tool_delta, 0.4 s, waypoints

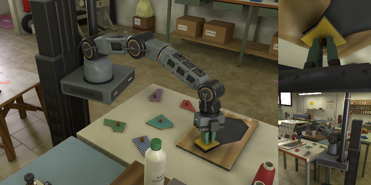R 259 630 761, 4 99 -13, 98 -1 22, 13. Base. Camera 677, 0 50 87, 100 -1 0

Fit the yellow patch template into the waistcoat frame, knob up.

R502500509500500500487 B500500500
